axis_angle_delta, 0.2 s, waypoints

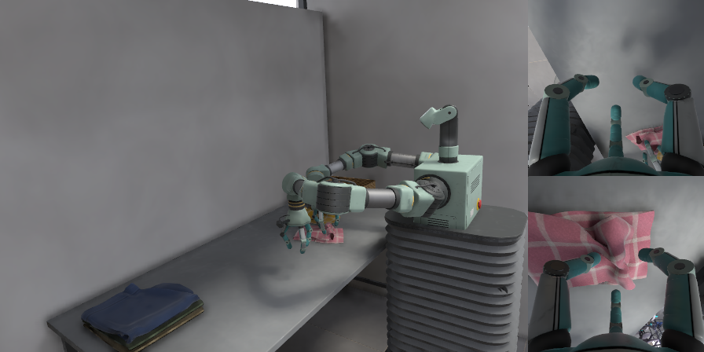R 526 41 833, -16 -6 -99, -97 18 15, 75, tips 0 -34 147, 39 22 147, -50 29 147. L 437 391 894, 0 0 -100, 94 34 0, 56, tips 0 36 147, 31 -18 146, -31 -18 147. Base. Camera -325 1475 1492, 62 -75 -24, -78 -62 -8

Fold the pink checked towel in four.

right position: 0.1 0.1 1.9; rotation: 0.83 -0.56 0.02 0.8; gripper: 7.5; thumb: 0.0 0.0 0.0; index: 0.0 0.0 0.0; middle: 0.0 0.1 0.0
left position: 0.0 0.0 0.0; index: 0.0 0.0 0.0; middle: 0.0 0.0 0.0
base: 0.0 0.0 0.0
